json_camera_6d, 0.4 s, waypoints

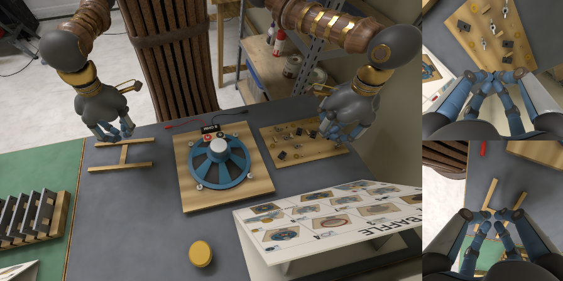R -291 -26 656, 4 56 83, -30 80 -52, 17, tips 0 -18 179, 18 0 179, 0 18 178, -18 0 179. L 368 -25 635, 4 56 83, -44 -74 52, 13, tips 0 17 176, 11 0 177, 0 -15 176, -12 0 177. Base. Camera 621, -4 -56 -83
{"right": {"position": [-0.291, -0.026, 0.656], "rotation": [0.953, 0.226, -0.200, -0.299, 0.798, -0.523], "gripper": 0.017, "thumb": [0.000, -0.018, 0.179], "index": [0.018, 0.000, 0.179], "middle": [0.000, 0.018, 0.178], "ring": [-0.018, 0.000, 0.179]}, "left": {"position": [0.368, -0.025, 0.635], "rotation": [-0.898, 0.383, -0.215, -0.438, -0.736, 0.516], "gripper": 0.013, "thumb": [0.000, 0.017, 0.176], "index": [0.011, 0.000, 0.177], "middle": [0.000, -0.015, 0.176], "ring": [-0.012, 0.000, 0.177]}, "base": [0.000, 0.000, 0.000]}

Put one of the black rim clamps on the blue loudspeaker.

{"right": {"position": [-0.291, -0.026, 0.656], "rotation": [0.953, 0.226, -0.200, -0.299, 0.798, -0.523], "gripper": 0.017, "thumb": [0.000, -0.018, 0.179], "index": [0.018, 0.000, 0.179], "middle": [0.000, 0.018, 0.179], "ring": [-0.018, 0.000, 0.179]}, "left": {"position": [0.324, -0.033, 0.593], "rotation": [-0.940, 0.302, -0.158, -0.338, -0.777, 0.531], "gripper": 0.000, "thumb": [0.000, 0.011, 0.173], "index": [-0.001, 0.000, 0.169], "middle": [0.000, -0.005, 0.170], "ring": [0.000, 0.000, 0.169]}, "base": [0.000, 0.000, 0.000]}
